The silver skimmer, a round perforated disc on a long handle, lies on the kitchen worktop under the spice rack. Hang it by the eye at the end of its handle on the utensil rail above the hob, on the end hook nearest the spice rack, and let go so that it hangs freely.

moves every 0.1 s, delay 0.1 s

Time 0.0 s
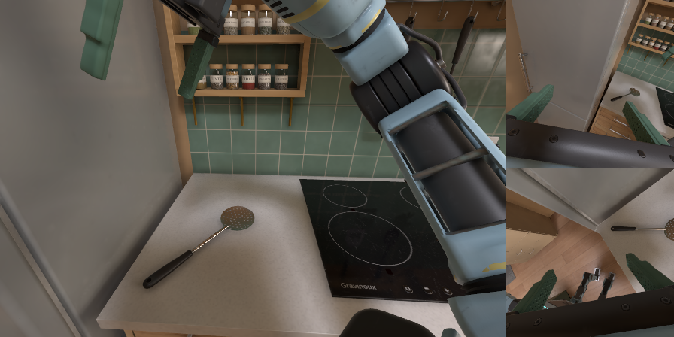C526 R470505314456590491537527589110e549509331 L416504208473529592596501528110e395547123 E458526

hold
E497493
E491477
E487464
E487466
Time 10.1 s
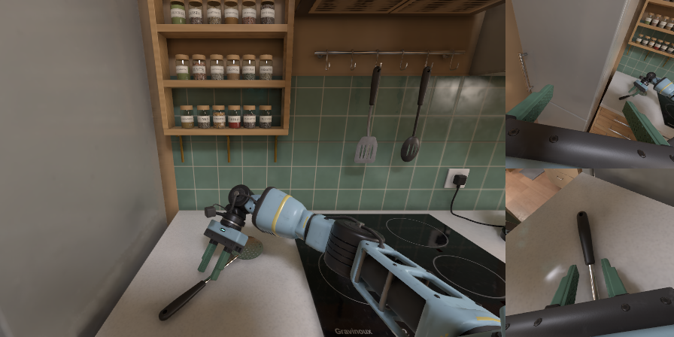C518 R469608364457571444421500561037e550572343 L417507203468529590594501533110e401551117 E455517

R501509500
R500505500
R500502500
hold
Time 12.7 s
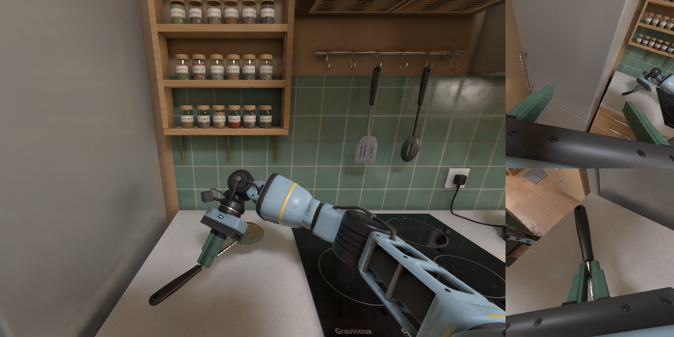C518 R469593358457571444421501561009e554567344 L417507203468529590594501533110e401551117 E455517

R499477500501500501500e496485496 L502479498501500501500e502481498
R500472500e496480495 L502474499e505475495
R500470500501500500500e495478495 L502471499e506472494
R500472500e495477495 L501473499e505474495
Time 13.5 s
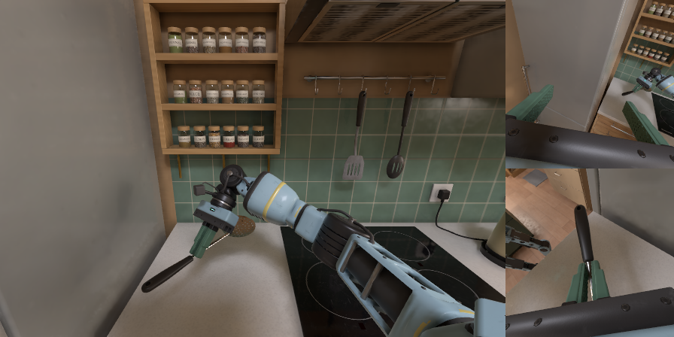C518 R461592365456571445421499561009e543570347 L411508209467527591594502533110e398552120 E455517

R501487500e493479490 L499485501e502483498
R500496500499500499500e492482489 L496493503499500499500e499490502
R500504500e493493494 L496500504498500498500e498496503
Re497501498 L497503503e499500501
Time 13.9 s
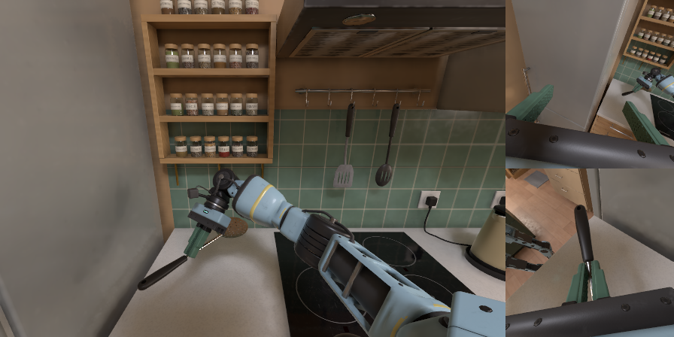C517 R456597370457571445421499561009e535572349 L405512215468528590594501533110e393556125 E455517

R500502500
hold
R501497500500500500500
hold
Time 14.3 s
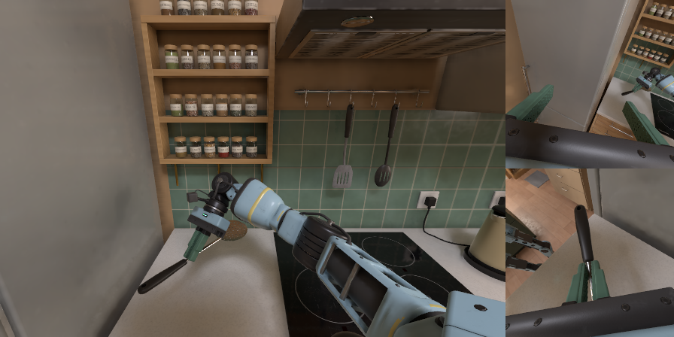C518 R456599370457571444421500561009e535573348 L405513215468529590594501533110e393556126 E455517

R502496502500501502500
R506494503500503504500
R512490506499505507500
R516486508498507511500
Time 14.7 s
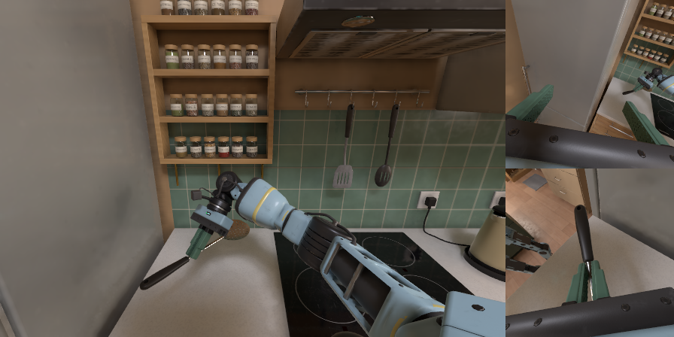C518 R458598371453569445423497564009e538573348 L405513215468529590594501533110e393556126 E455517

R520482510499509513500
R521480511499510514500
R521479512499511515500
R520480511498511515500
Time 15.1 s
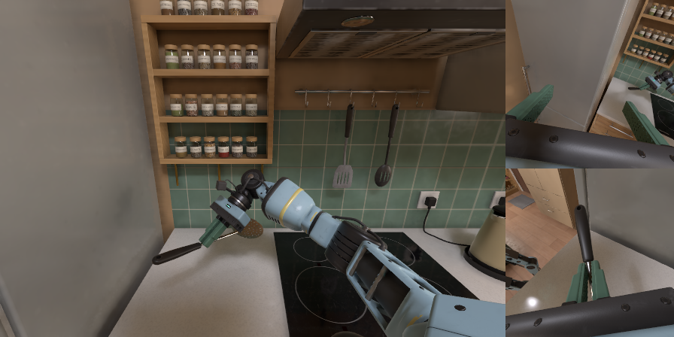C518 R466590375433557452434484574009e553576348 L405513215468529590594501533110e393556126 E455517

R519479511498512514500
R518479511499512514500
R517478511499512514500
R516478511499512513500
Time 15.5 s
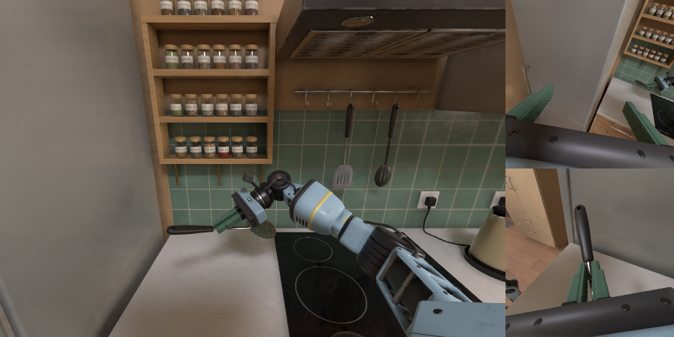C518 R475580381413537467456473585009e573578343 L405513215468529590594501533110e393556126 E455517

R515477512499513513500 L500500500
R513477512499513513500
R512477512499514513500
R511476513499514512500
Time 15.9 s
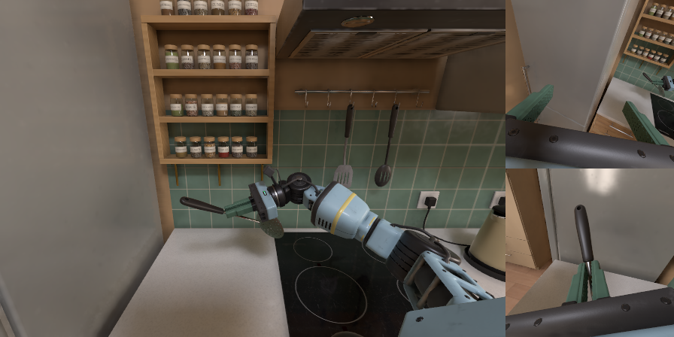C518 R481571385404521482476468592009e583577340 L405513215468529590594501533110e393556126 E455517

R510475513499514512500e522489491
R508475514499514512500
R507476514499515511500
R506474514499515511500
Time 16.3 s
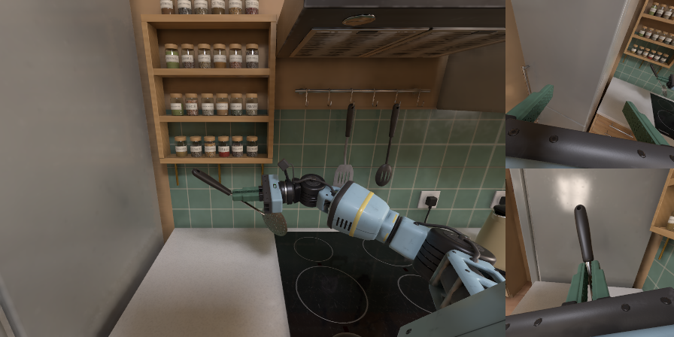C518 R486559391400502506505468595009e594572334 L405512215468529590594501533110e393555125 E455517

R505475514499515510500
R504475514499516510500
R503474513499516510500
R503474512499516509500
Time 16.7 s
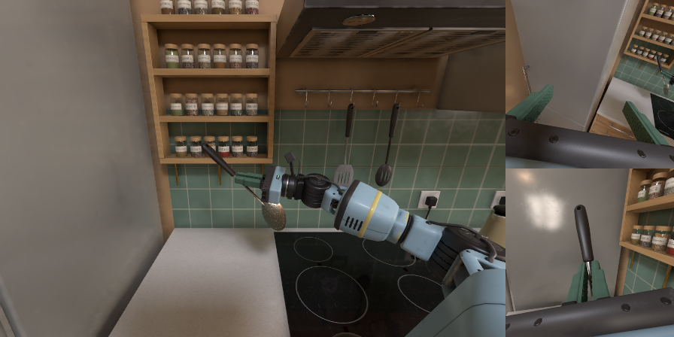C518 R487548397405487529531473591009e597570332 L405512215468529590594501533110e393555125 E455517

R503474512499516508500
R504475511499517508500
R505474509499517508500
R507474507498517507500
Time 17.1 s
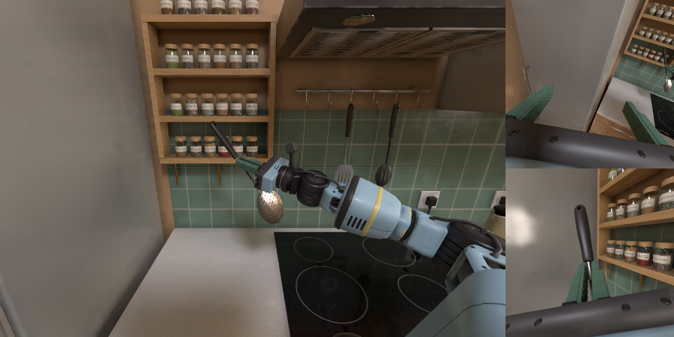C518 R489538401415478549553479582009e598567332 L405512215468529590594501533110e393555125 E455517

R510474505498517506500
R513475504498518506500
R516476502498518506500
R519476500497518505500
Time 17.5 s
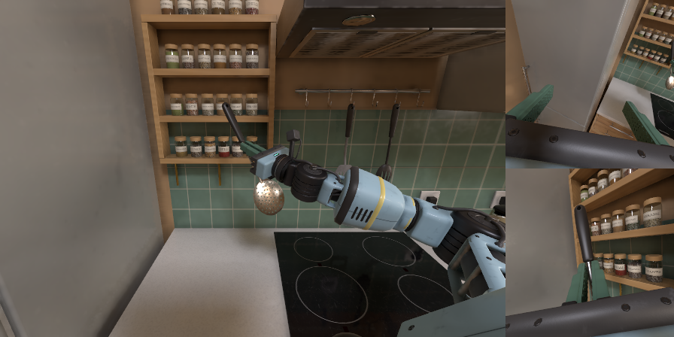C518 R493527403433472569574487566009e598561333 L405512215468529590594501533110e393555125 E455517

R522475498496518505500
R526476497495517504500
R530476496495517504500
R535476496494517503500
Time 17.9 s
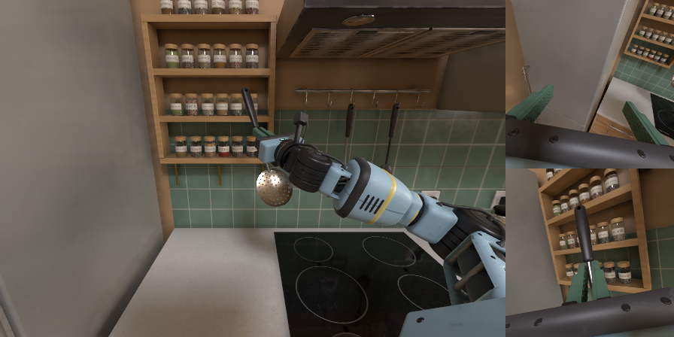C518 R506516402458474587590498543009e597559334 L405512215468529590594501533110e393555125 E455517

R538478497492517502500
R542480499491516501500
R546482504490515501500
R549485509490514500500
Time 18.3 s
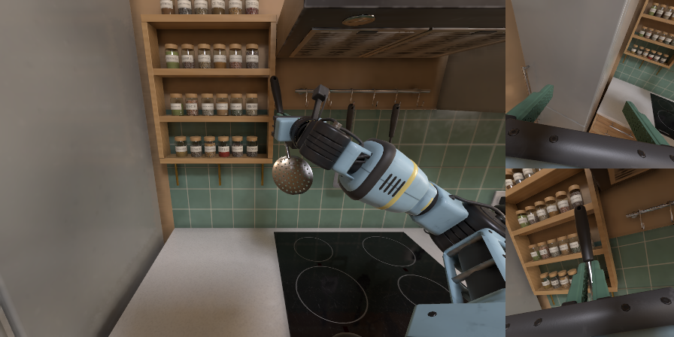C518 R521508401478484596597503523009e597557334 L405512215468529590594501533110e393555125 E455517

R550488515489512499500
R550492521488510498500
R548496527487508498500
R544500529488506498500
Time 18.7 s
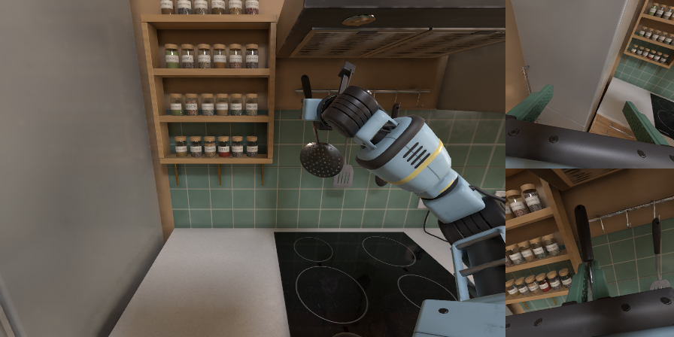C518 R545504410495505600600503504009e599554332 L405512215468529590594501533110e393555125 E455517

R537502526490503498500
R531502521493502498500
R521501514496502498500
R511500508498501499500
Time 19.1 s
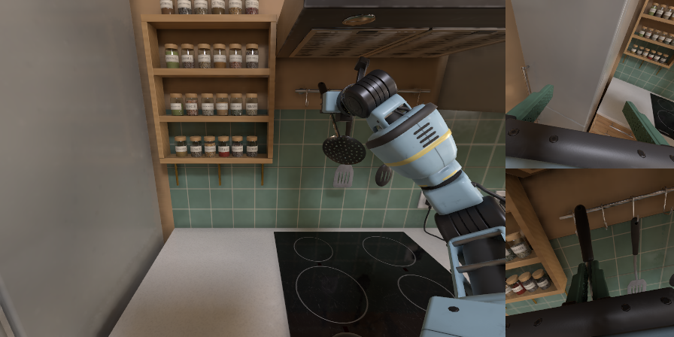C518 R558505419499516599600501501009e598554333 L405512215468529590594501533110e393555125 E455517

R504500504
R501500501
hold
hold
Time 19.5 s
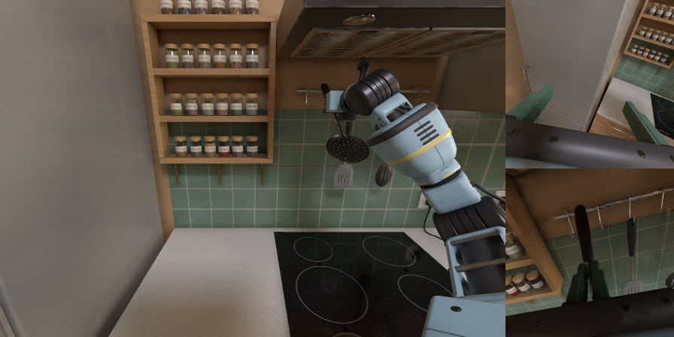C518 R560505421500517599600501500009e598554333 L405512215468529590594501533110e393555125 E455517

R497500501498500500500
R494500502496501500500
R487500505493501500500
R482499506491501499500
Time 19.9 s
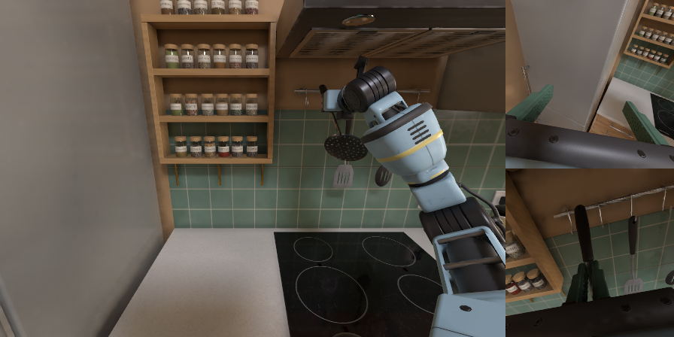C518 R558505421500521598600501500009e593556336 L405512215468529590594501533110e393555125 E455517

R480499507489500499500
R481500506490500500500
R486502505492500500500
R493504504495501499500
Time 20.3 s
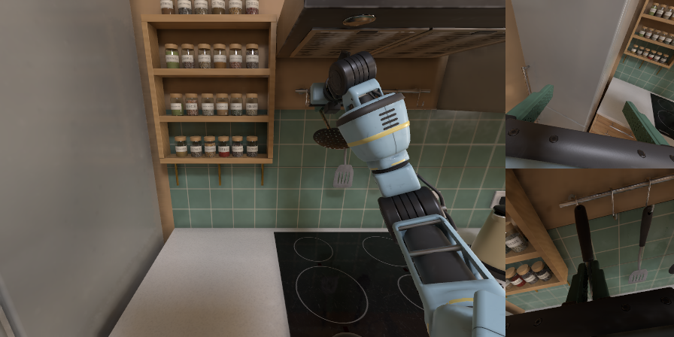C518 R550505425500537593600500500009e574553346 L405512215468529590594501533110e394555125 E455517

R498504503498500500500
R500503502499500500500
R500501501
hold
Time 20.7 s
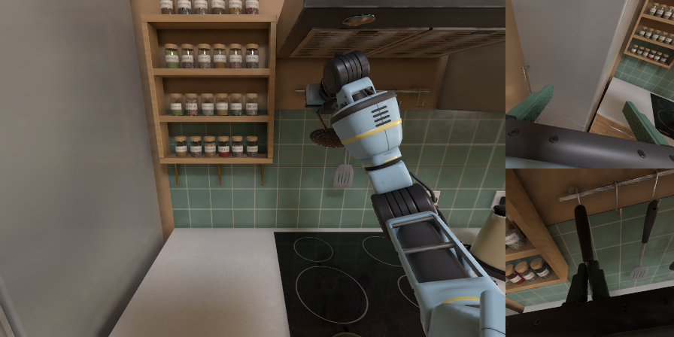C518 R549507426501539592600500499009e573552346 L405512215468529590594501533110e393555125 E455517

R500500500
hold
hold
hold
R500501500
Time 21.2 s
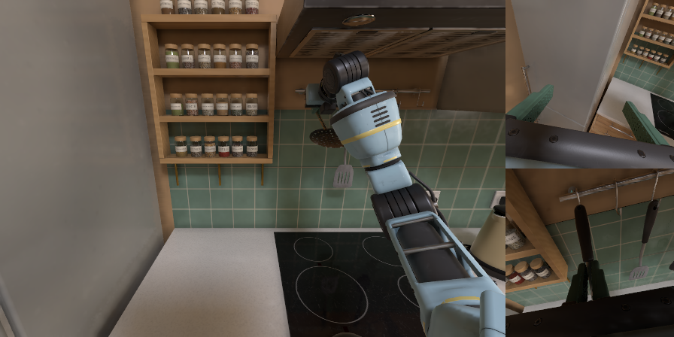C518 R549507426501539592600500499009e573553346 L405512215468529590594501533110e393555125 E455517

R500503501
R500505502
R500506502
R500505502
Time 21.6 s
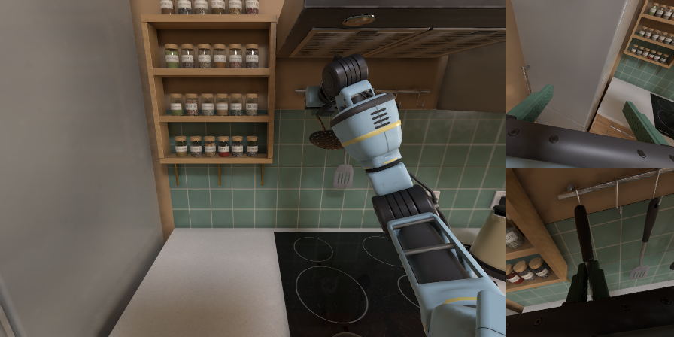C518 R549508426501539592600500499009e574553346 L405512215468529590594501533110e393555125 E455517

R500505502
R500505502
R500506501
R500506500
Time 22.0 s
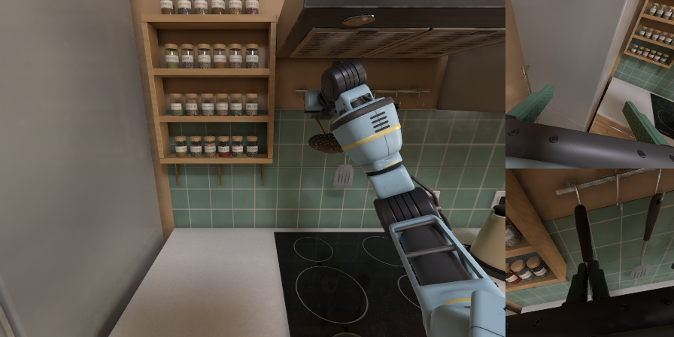C518 R549511427501539592600500499009e575555345 L405512215468529590594501533110e393555125 E455517

R500506500
R500505501
R500505501
R500504501
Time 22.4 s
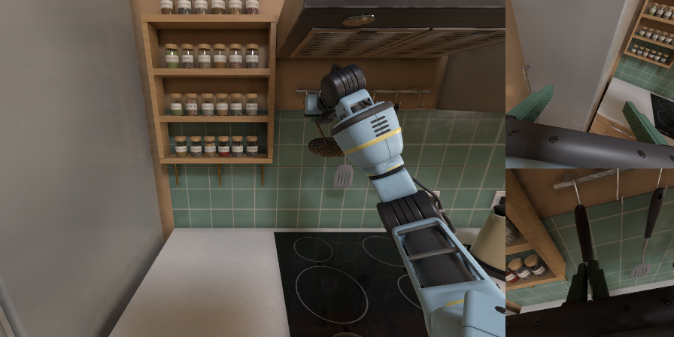C518 R549514427501539592600499499009e577556345 L405512215468529590594501533110e393555125 E455517

hold
hold
hold
R500503501502500500500
R501510504507500500500
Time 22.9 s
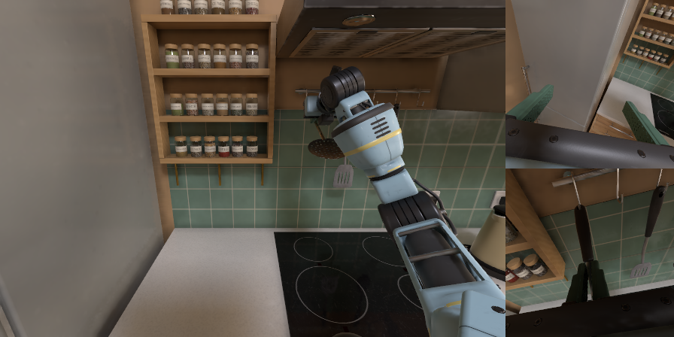C518 R549514428501539592600500499009e577557345 L405512215468529590594501533110e393555125 E455517

R501514506510500500500
R501513507510500500500
R500512507510500501500
R500512507510500501500
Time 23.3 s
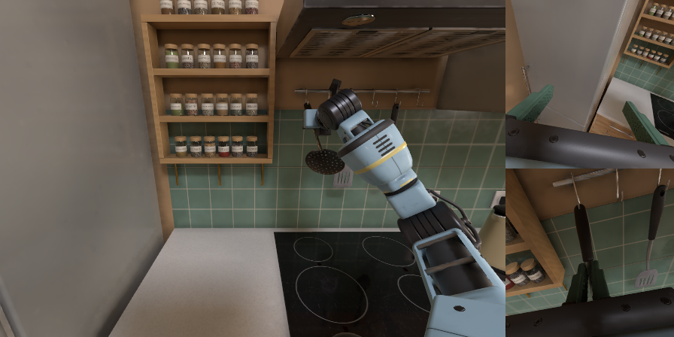C518 R549519430501524597600500499009e586561340 L405512215468529590594501533110e393555125 E455517

R501510507509500500500
R501509508509500500500
R501510509510500500500
R500509509510500500500
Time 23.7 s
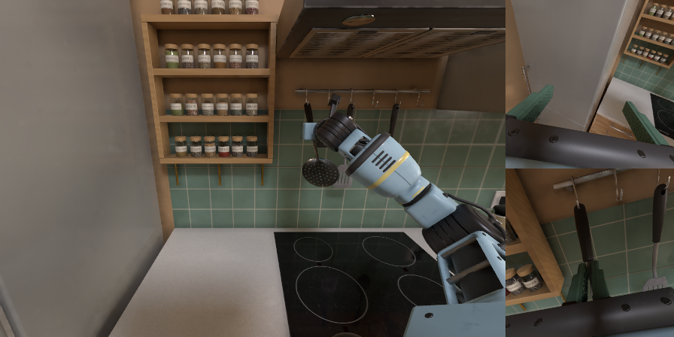C518 R549523434501508600600500499009e596560335 L405512215468529590594501533110e393555125 E455517

R500508509510500500500
R501507509510500500500
R501507509510500500500
R501507511511500500500
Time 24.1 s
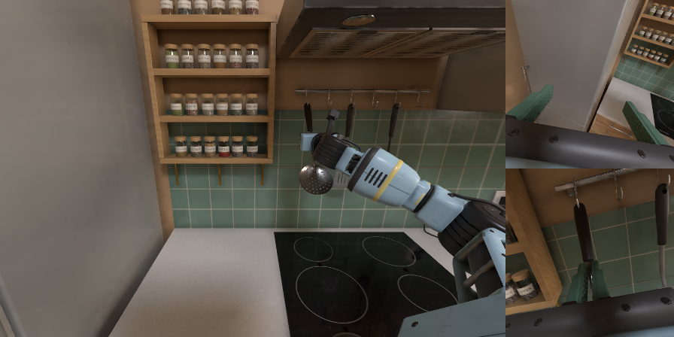C518 R549527438501491600600500499009e600557332 L405512215468529590594501533110e393555125 E455517

R500507511511500500500
R500506511511500500500
R500505510510500500500
R499504511510500500500
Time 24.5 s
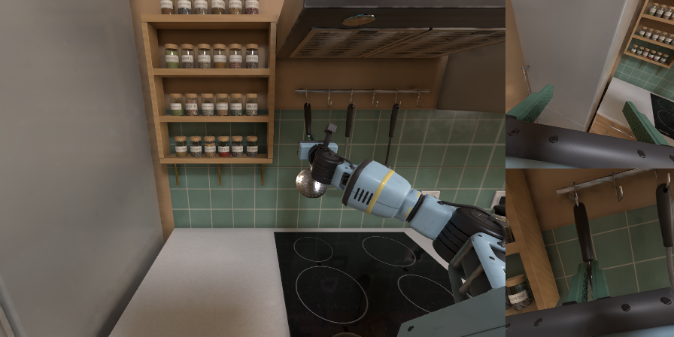C518 R549530443501476597600501499009e598560333 L405512215468529590594501533110e393555125 E455517

R499504512511500500500
R500503511511500500500
R501503511511500499500
R501502511511500499500
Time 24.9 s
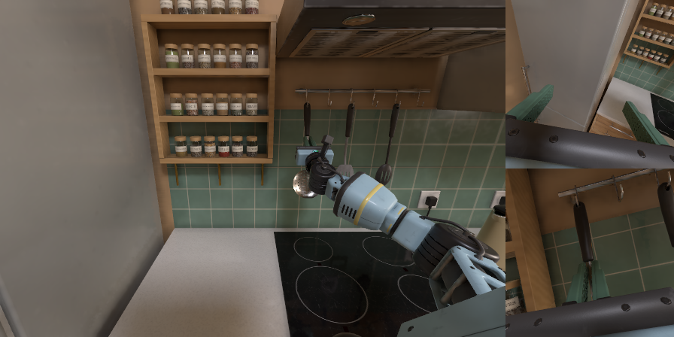C518 R549532448501461592600501499009e593570335 L405512215468529590594501533110e393555125 E455517

R499502512511500500500
R499502512511500500500
R499502512511500500500
R499502511511500500500
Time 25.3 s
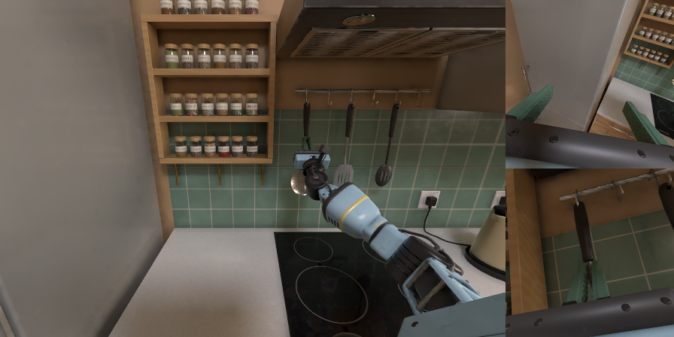C518 R549533453501446584600501499009e583580338 L405512215468529590594501533110e393555125 E455517

R498502512511500500500
R499501512511500499500
R499500508508500499500
hold
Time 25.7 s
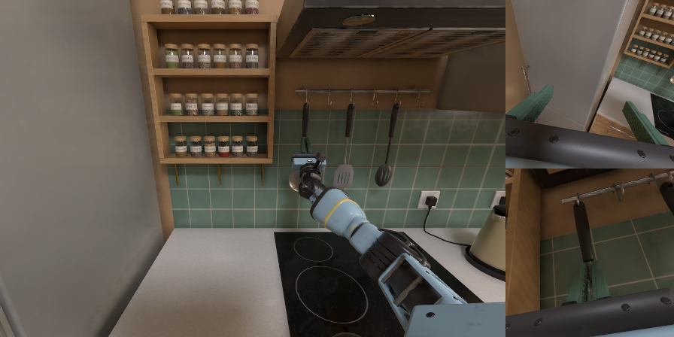C518 R549534458501434575600500499009e571580343 L405512215468529590594501533110e393555125 E455517

R500499500501500500500
hold
hold
hold
R500500500500500500528
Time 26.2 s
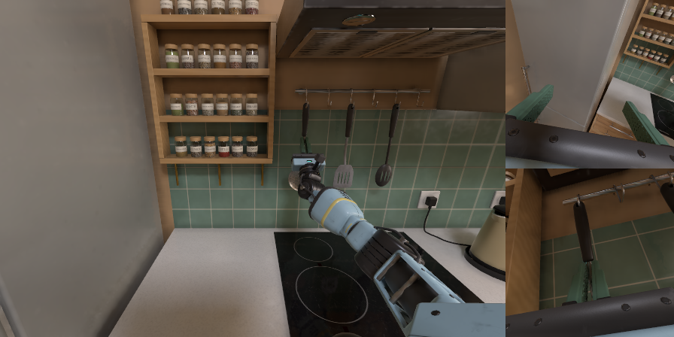C518 R549534459501433574600500499009e569579344 L405512215468529590594501533110e393555125 E455517

hold
hold
hold
R500501498
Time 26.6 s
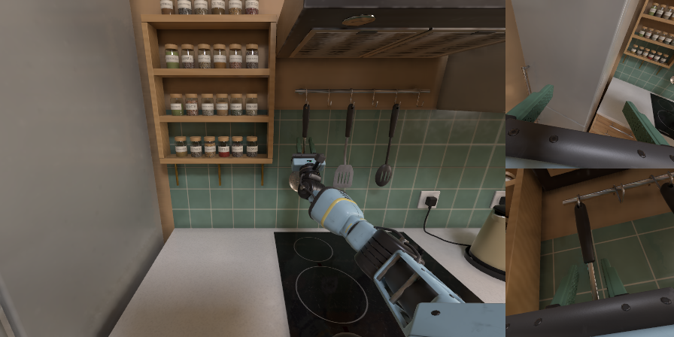C518 R549534459501433574600500499037e569579344 L405512215468529590594501533110e393555125 E455517

R500501494
R500503487500500500510
R500505479
R501507471500500500512
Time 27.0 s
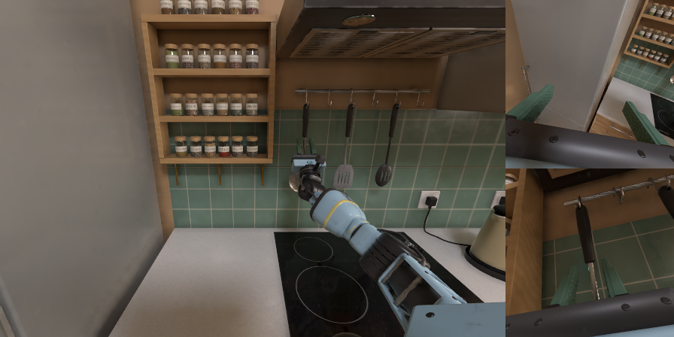C518 R549535455501433574600500499047e575583341 L405512215468529590594501533110e393555125 E455517

R501510463e538505480
R501512457501500500507e544492479
R502513453e547471482
R501516454500500500507e541452487
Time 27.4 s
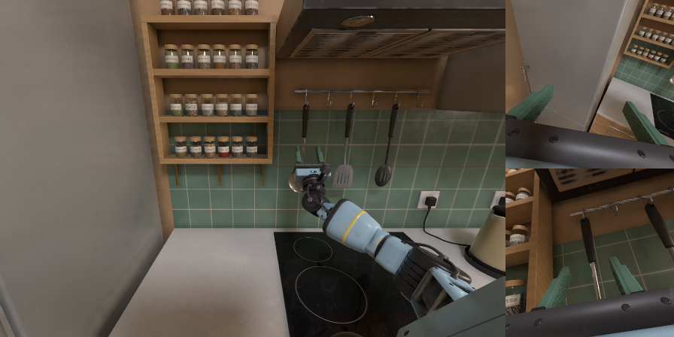C518 R549539441501432574600500499062e588583334 L405512215468529590594501533110e393555125 E455517

R501515455e528440493
R501512463
R500509475
R501504487
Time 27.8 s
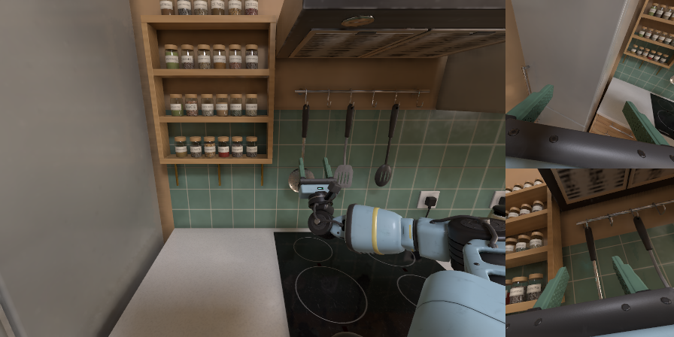C517 R548546423500433574600500500069e601559331 L405512215468529590594501533110e393555126 E455517

R502501495
R502500499501501501503
hold
R500500500500500500500
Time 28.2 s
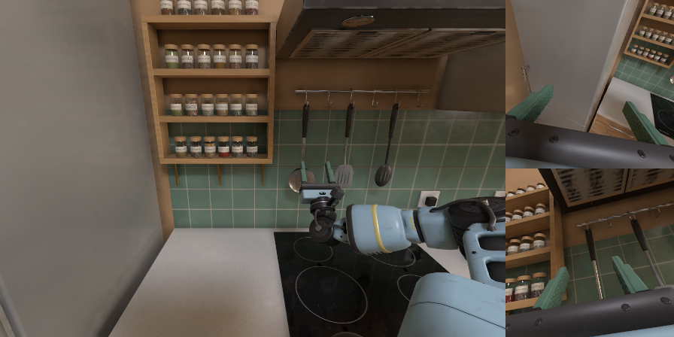C518 R549547419501432574600501499072e601554331 L405513215468529590594501533110e393555125 E455517

R500499500
hold
hold
hold
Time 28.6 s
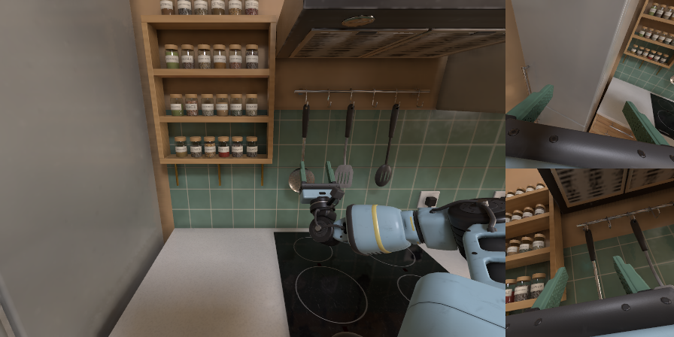C518 R549547419501432574600501500072e601553331 L405513215468529590594501533110e393555125 E455517

hold
hold
hold
hold
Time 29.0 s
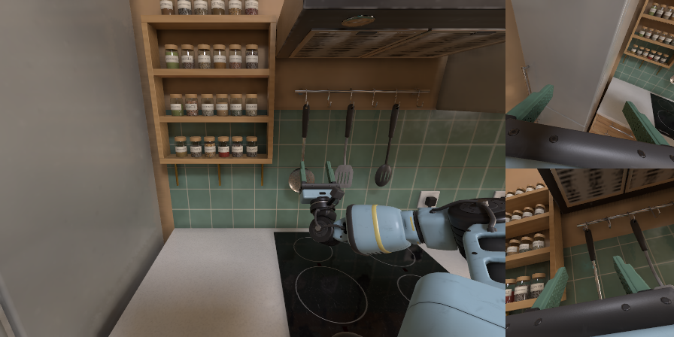C518 R549547419501432574600500499072e601553331 L405513215468529590594501533110e393555125 E455517

hold
hold
hold
hold
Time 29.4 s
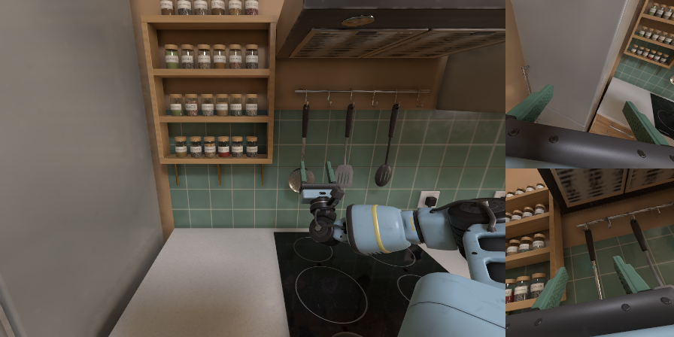C518 R549547419501432574600500499072e601553331 L405513215468529590594501533110e393555125 E455517

done
